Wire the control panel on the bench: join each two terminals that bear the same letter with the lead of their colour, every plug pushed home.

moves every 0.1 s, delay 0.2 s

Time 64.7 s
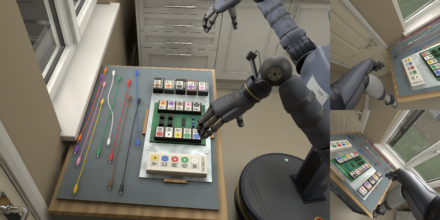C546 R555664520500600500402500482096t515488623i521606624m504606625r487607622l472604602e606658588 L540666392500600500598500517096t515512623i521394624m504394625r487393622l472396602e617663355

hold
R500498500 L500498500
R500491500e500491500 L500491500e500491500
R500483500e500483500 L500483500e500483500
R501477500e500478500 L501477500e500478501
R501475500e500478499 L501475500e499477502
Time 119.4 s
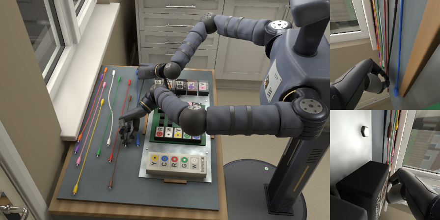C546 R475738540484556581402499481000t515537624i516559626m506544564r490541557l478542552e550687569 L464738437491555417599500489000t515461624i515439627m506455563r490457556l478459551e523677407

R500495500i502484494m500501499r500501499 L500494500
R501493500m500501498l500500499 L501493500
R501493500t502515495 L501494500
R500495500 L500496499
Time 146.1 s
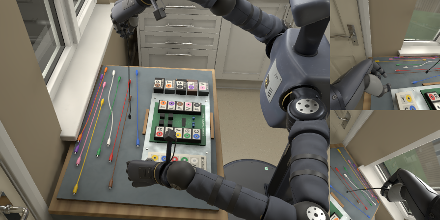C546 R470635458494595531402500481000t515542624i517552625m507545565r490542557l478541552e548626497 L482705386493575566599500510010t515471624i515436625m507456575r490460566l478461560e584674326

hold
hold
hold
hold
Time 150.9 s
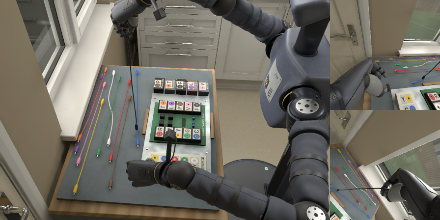C546 R470635458494595531402500481000t515542624i517552625m507545565r490542558l478541552e548626497 L482705386493575566599500510010t515471624i515436625m507456575r490460566l478461560e584674326

hold
hold
hold
hold
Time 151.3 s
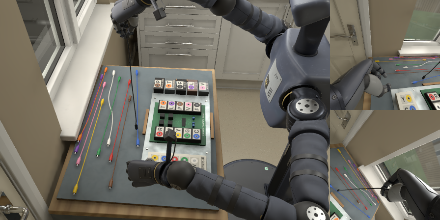C546 R470635458494595531402500481000t515542624i517552625m507545565r490542558l478541552e548626497 L482705386493575566599500510010t515471624i515436625m507456575r490460566l478461560e584674326

hold
hold
hold
hold
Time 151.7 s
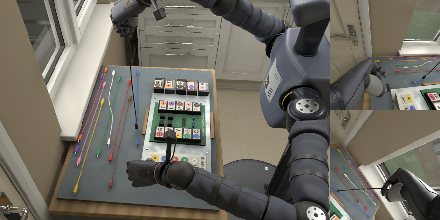C546 R470635458494595531402500481000t515542624i517552625m507545565r490542558l478541552e548626497 L482705386493575566599500510010t515471624i515436625m507456575r490460566l478461560e584674326

hold
R503499499499499500500
R506499498498498500500
R506499494497497499500
R505499490496496499500
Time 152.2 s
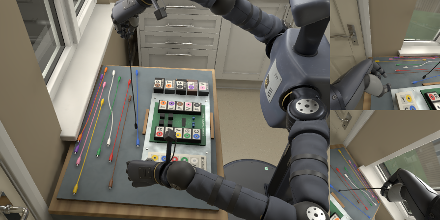C546 R470635458494595530402500480000t515542624i517552625m507545565r490542558l478541552e547625498 L482705386493575566599500510010t515471624i515436625m507456575r490460566l478461560e584674326

R505499487496495499500
R505499486496495498500e504496497 L500500499
R505499486495495498500e504496496
R506497487495494499500
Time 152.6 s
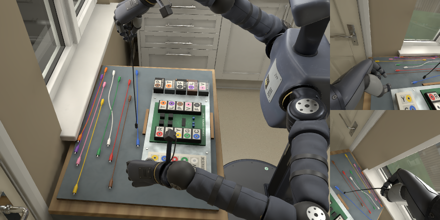C546 R473634453494597524403501474000t515542624i517552625m507545565r490542558l478541552e547625500 L482705386493575566599500510010t515471624i515436625m507456575r490460566l478461560e584674326

R506498487495494499500
R505498487495495498500
R505499486495495498500
R505499487495494499500e501496500
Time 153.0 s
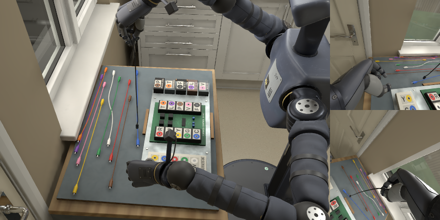C546 R475634447494598517406500466000t515542624i517552625m507545565r490542558l478541552e548624499 L482705386493575566599500510010t515471624i515436625m507456575r490460566l478461560e584674326

R504500489496495499500e501497502
R502502491496496499500t501506498i500494498e499501500
R497508492497497499500t501505498e496505499
R492513496e495507499
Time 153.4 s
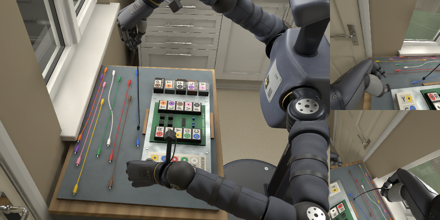C546 R477633441496599510409500459000t515542624i517552625m507545565r490542558l478541552e549624499 L482704386493575566599500510010t515471624i515436625m507456575r490460566l478461560e584674326

R489515500
R486517505501502500500i501495498
R483518513502504501500
R481519518502505501500
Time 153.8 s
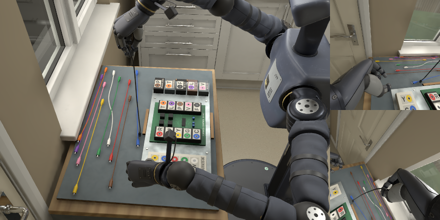C546 R473639440496600508410500457000t515542624i517551625m507545565r490542558l478541552e547626498 L482705386493575566599500510010t515471624i515436625m507456575r490460566l478461560e584674326

R483521525502506501500
R488522530503507501500
R495524535503507500500
R502527538503507500500
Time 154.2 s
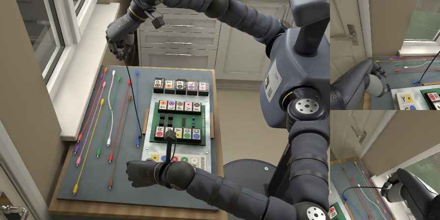C546 R466648449496599512406500465000t515542624i517552625m507545565r490542558l478541552e543631503 L482705386493575566599500510010t515471624i515436625m507456575r490460566l478461560e584674326

R505530539504507501500t501506498i501494498
R505534538504507501500
R504536537503506500500t501508498i501493498r500500499
R504537537503506500500t501509497i501491497m500500499r500501498l501501499
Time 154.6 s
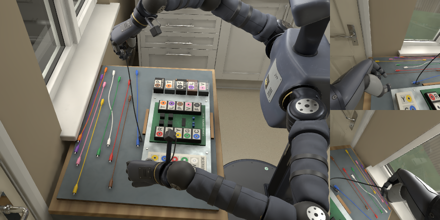C546 R466661465496598518403501475000t515542624i517551625m507545565r490542558l478541552e540634522 L482705386493575566599500510010t515471624i515436625m507456575r490460566l478461560e584674326

R504537537503507500500t501505498i501495498
R505537538503507500500e505511532
R504537537503506500500m500500501r500500501l500500501e506511530
R504535533503505500500e505513526
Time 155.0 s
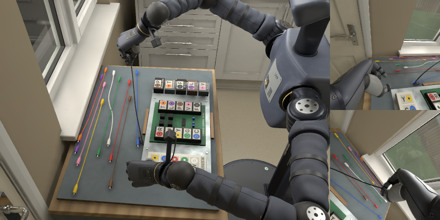C546 R468677482497597522401501485000t515542624i517551625m507545564r490543557l479542551e539641539 L482705386493575566599500510010t515471624i515436625m507456575r490460566l478461560e584674326

R503522520r500499501
R501507507
hold
hold
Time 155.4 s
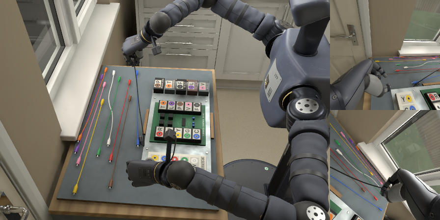C546 R469689493499597525400501491000t515542623i517551625m507545565r490542558l478541552e542645549 L482705387493575566599500510010t515471624i515436625m507456575r490460566l478461560e584674326

hold
hold
R500499501 L500500501
L500500501
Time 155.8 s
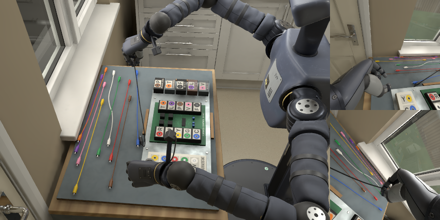C546 R469689493499597525400501491000t515542623i517551625m507545565r490542558l478541552e542645549 L482705386493575566599500510010t515471624i515436625m507456575r490460566l478461560e584674326

hold
hold
hold
hold
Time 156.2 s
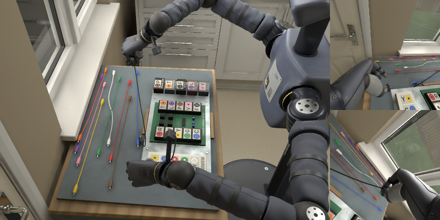C546 R469689493499597525400501491000t515542623i517551625m507545565r490542558l478541552e542645549 L482705387493575566599500510010t515471624i515436625m507456575r490460566l478461560e584674326

hold
hold
R501517515501502500500
R503534530502505501500
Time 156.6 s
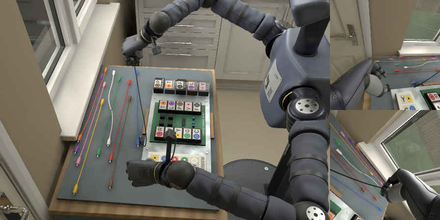C546 R469688493499597525400501491000t515542623i517551625m507545565r490542558l478541552e542645549 L482705387493575566599500510010t515471624i515436625m507456575r490460566l478461560e584674326

R504542537502505501500
R504540536502505500500t501505499e508515522
R505540534502505500500e509515521
R504539532502504501500e509517520
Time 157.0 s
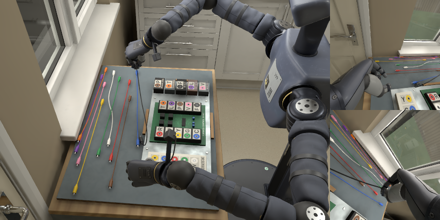C546 R470703506499596528400500497000t515542623i517551625m507545565r490542558l478541552e543651557 L482705387493575566599500510010t515471624i515436625m507456575r490460566l478461560e584674326

R504539531502503500500e508519518
R503537528501503500500e507518515
R503536524e507516513
R503534520e506513510 L500500501
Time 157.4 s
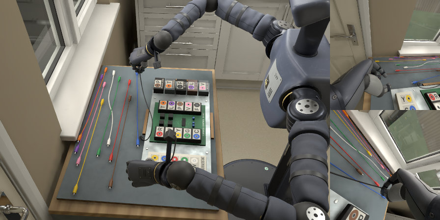C546 R472720520501595531400500503000t515543624i517551625m507545565r490542558l478541552e547658565 L482705387493575566599500510010t515471624i515436625m507456575r490460566l478461560e584674326

R503529516e505513508 L498501505497500500500
R502523512 L495501512493501500500
R501518508 L492502521488502500500
R500513506 L489503528484502500500e468499512
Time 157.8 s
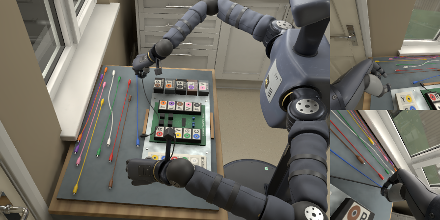C546 R473733528501595531400500504000t515543624i517551625m507545565r490542558l478541552e550665570 L481705388493577563600500510010t515471624i515436625m507456575r490460566l478461560e583675326

R500509504 L487504531482502500500e464497515
R500505502 L487504531481503500500
Rt501500500i500500499m500499502r500500502l501500501 L488504531481503499500
R500500500t500491501i498508501m500499506r500500504l501498505 L488505531481502500500
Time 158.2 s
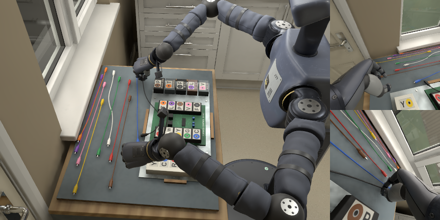C546 R473739530501595531400500504000t515543624i517551625m507545565r490542558l478541552e551668571 L476707399495590543600502506010t515471624i515436625m507456575r490460566l478461560e570674331

Rt500486501i498514501r500499504l500499503 L489507531481502500500
Rt500487500m499501504l501498504 L490510529481503500500
R500496500m499500502r500500502l500499503 L490513528481503500500
R500492500t500499500i500501500m500500502r500500502 L491515527482503500500
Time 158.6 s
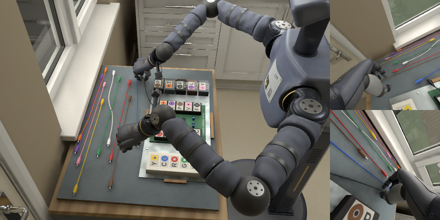C546 R473739530501595531400500504005t515533625i516561626m507544571r490541562l478540556e551668571 L471710412497599516600503502010t515471624i515436625m507456575r490460566l478461560e553673342

R500485501501500500500m500500502r500500502l500500502 L492517526482502500500e471495535
R501480503m500500502 L493518526481502500500
R502476506503501500500r500499501 L492517526481503500500
R502476510504502500500r500499501 L493516525483503500500
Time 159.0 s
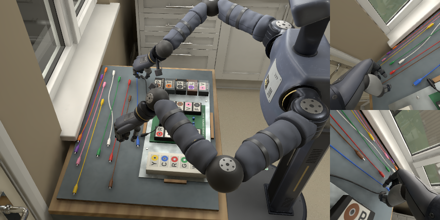C546 R473734530501595531400500504010t515529625i515565626m506544573r490541564l479539559e551667572 L467717422498599488600502497010t515471624i515436625m507456575r490460566l478461560e539672357

R501480510504502499500r500499501 L494513519486502500500
R501486508503502499500 L496509512490501500500
R501493504502501500500 L498505506
hold
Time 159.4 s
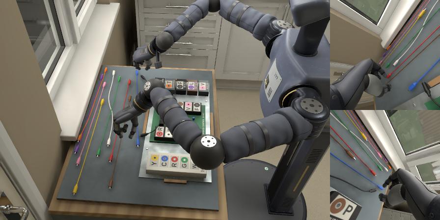C546 R474725535502593536400500507010t515529625i516565626m506544574r490540566l479539560e552662573 L464723431497594465600500493010t515471624i515436625m507456575r490460566l478461560e530672373

hold
hold
hold
hold
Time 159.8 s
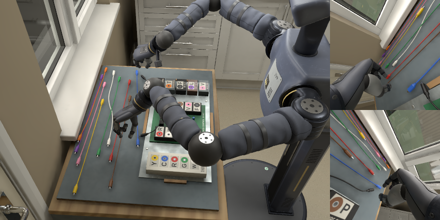C546 R474724535502593537400500507010t515529625i516565626m506544574r490540566l479539560e553661573 L464724431497593463600500493010t515471624i515436625m507456575r490460566l478461560e529672376

hold
hold
R500500499 L501500499
hold
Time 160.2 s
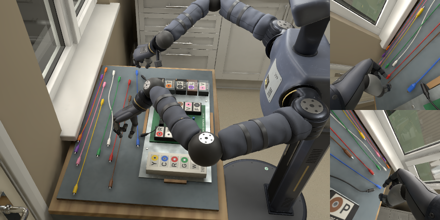C546 R474724535502593537400500507010t515529625i516565626m506544574r490540566l479539560e553662573 L464724432497593464600500493010t515471624i515436625m507456575r490460566l478461560e529672376

hold
hold
hold
hold
